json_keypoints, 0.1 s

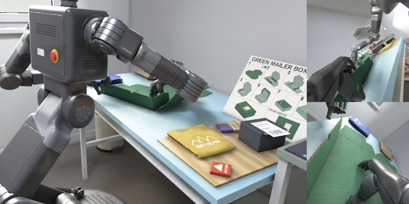R 459 -49 774, 2 3 -100, 29 96 3, 96, tips 15 -14 122, 21 105 124, 4 108 125, -13 107 122, -28 104 102. L 284 137 819, 29 -68 -67, -26 62 -74, 27, tips 16 -18 107, 16 -76 107, 6 -44 74, -10 -41 66, -21 -39 60. Base. Camera -557 -943 1253, 70 63 -34, 68 -73 4
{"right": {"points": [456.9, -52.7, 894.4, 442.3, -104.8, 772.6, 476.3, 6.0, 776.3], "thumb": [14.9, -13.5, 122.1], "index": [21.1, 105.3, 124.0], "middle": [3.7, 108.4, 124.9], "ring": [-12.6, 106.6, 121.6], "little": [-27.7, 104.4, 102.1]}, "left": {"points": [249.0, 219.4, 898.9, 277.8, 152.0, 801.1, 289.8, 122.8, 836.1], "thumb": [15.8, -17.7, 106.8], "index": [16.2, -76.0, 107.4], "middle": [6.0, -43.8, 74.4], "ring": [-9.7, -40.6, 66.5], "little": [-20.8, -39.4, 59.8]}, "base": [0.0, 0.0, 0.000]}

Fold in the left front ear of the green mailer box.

{"right": {"points": [457.0, -54.3, 882.0, 440.3, -107.6, 762.6, 472.8, -3.8, 761.3], "thumb": [16.0, -5.2, 124.4], "index": [21.2, 106.2, 124.1], "middle": [3.8, 84.7, 127.2], "ring": [-12.5, 107.2, 121.8], "little": [-27.5, 103.8, 102.3]}, "left": {"points": [249.6, 219.2, 898.9, 278.3, 151.8, 801.1, 290.4, 122.6, 836.0], "thumb": [15.9, -17.7, 106.7], "index": [15.7, -76.0, 108.1], "middle": [6.0, -43.7, 73.7], "ring": [-9.8, -40.7, 66.6], "little": [-20.5, -39.4, 59.8]}}
